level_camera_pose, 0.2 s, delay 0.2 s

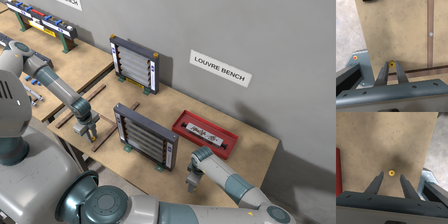R 158 1083 435, 0 100 0, -54 0 -84, 60. L -360 1126 699, 0 100 0, 54 0 84, 24. Base. Camera 1902, 3 79 62, 100 -3 0
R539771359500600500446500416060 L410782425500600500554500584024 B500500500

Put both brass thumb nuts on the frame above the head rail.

R539773359500600500447500415042 L410782425500600500554500584000
